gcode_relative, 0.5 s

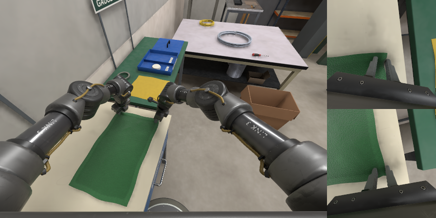R 623 44 857, 8 30 -95, 97 -26 0, 23. L 688 285 858, 21 30 -93, 82 -58 0, 24. Base. Head 0 50. Camera 124 0 1550, 64 0 -76, 0 -100 0

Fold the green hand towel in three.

T1 G91 G1 X-10.3 Y2.8 Z-0.3 A-0.2 B0.2 C0.1 S4.4
T2 G91 G1 X-9.1 Y6.7 Z-0.3 A0.0 B0.0 C0.1 S4.5
